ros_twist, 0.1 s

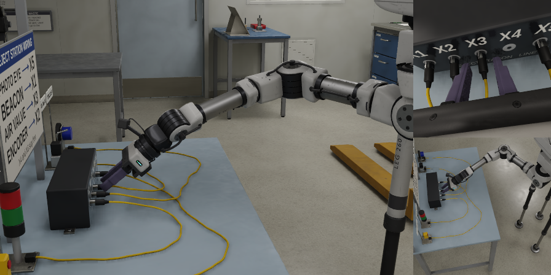R 878 -374 61, 76 -19 -63, -24 -97 0, 34. Base. Camera 1118 792 549, -39 -87 -30, -91 41 0

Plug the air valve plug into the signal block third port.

twist: {linear: {x: -0.025, y: 0.015, z: 0.036}, angular: {x: 0.00, y: 0.00, z: 0.00}}
gripper: {position: 0.034}
cmd_vel: {linear: {x: 0.000, y: 0.000}, angular: {z: 0.00}}
